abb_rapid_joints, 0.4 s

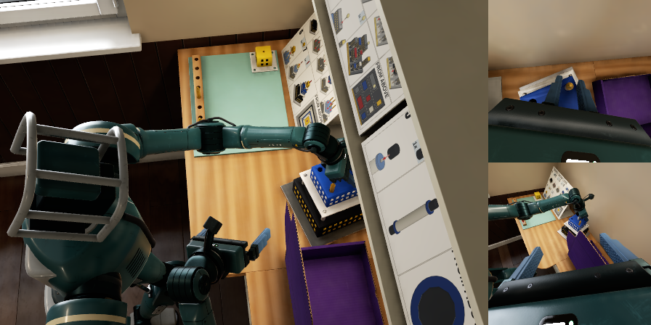R joints 84 38 -31 128 -90 89 9, 364 -61 516, 46 69 -56, 89 -32 33, 110. L joints 57 21 -32 67 -142 74 3, 700 209 212, 58 -17 -80, -28 -96 0, 28. Torso joints 410. Base. Camera 357 -547 1623, 2 51 -86, 100 -7 -1
T_ROB_R: MoveAbsJ [83.6,37.6,-31.0,128.3,-89.8,88.9,8.5], vmax, fine, tool0;
T_ROB_R: g_MoveTo 110.0;
T_ROB_L: MoveAbsJ [57.3,20.6,-31.8,67.0,-141.8,74.4,3.3], vmax, fine, tool0;
T_ROB_L: g_MoveTo 28.5;
Set_torso [410.3];
Set_base [0.0,0.0,0.0];

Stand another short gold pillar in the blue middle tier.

T_ROB_L: MoveAbsJ [59.3,23.0,-31.1,73.3,-140.9,81.1,7.0], vmax, fine, tool0;
Set_base [-0.1,0.2,0.0];
